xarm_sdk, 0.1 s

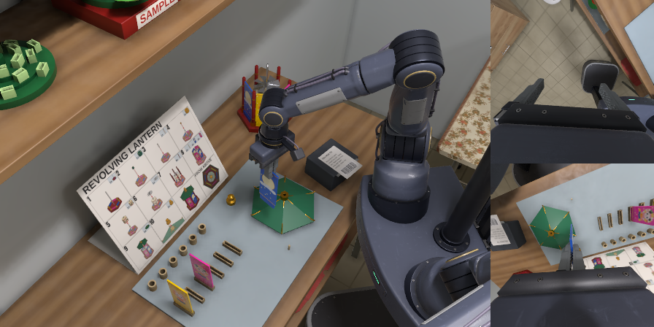R 401 -202 251, 1 0 -100, 83 56 1, 3. L 373 428 374, 0 0 -100, 0 -100 0, 110. Base. Camera 603 616 1257, -11 -64 -76, -99 15 1
right.set_servo_cartesian([400.7, -202.1, 251.4, 179.7, 0.1, 123.9])
right.set_gripper_position(22)
left.set_servo_cartesian([372.7, 428.5, 373.6, 179.9, 0.2, 0.0])
left.set_gripper_position(850)
base.move(0.0, 0.0, 0.0)

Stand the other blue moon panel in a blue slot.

right.set_servo_cartesian([373.9, -249.5, 251.0, 179.9, 0.2, 122.3])
right.set_gripper_position(0)
left.set_servo_cartesian([372.5, 428.4, 373.7, 180.0, 0.1, 0.0])
base.move(0.0, -0.1, 0.0)
